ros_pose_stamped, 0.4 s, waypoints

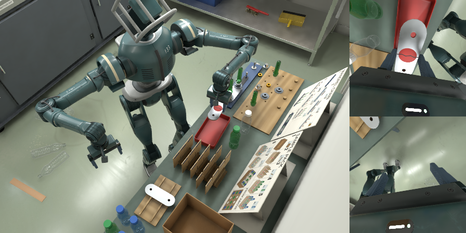R 356 -419 199, 0 0 -100, 0 -100 0, 110. L 393 166 162, -1 0 -100, -90 -43 1, 55. Base. Camera 1091 -471 1350, -52 29 -80, 55 83 -6
right_pose: {position: {x: 0.3563, y: -0.4195, z: 0.1985}, orientation: {x: -1.000, y: 0.000, z: 0.000, w: 0.000}}
right_gripper: {position: 0.1100}
left_pose: {position: {x: 0.3932, y: 0.1662, z: 0.1616}, orientation: {x: 0.845, y: -0.534, z: -0.006, w: 0.003}}
left_gripper: {position: 0.0553}
base: {forward: 0.0000, left: 0.0000, turn_left: 0.000}

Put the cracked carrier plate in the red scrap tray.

right_pose: {position: {x: 0.3561, y: -0.4194, z: 0.1986}, orientation: {x: -1.000, y: 0.000, z: 0.000, w: 0.000}}
left_pose: {position: {x: 0.4044, y: 0.1399, z: 0.0765}, orientation: {x: 0.847, y: -0.532, z: -0.005, w: 0.003}}
left_gripper: {position: 0.0466}
base: {forward: -0.0002, left: -0.0001, turn_left: 0.000}
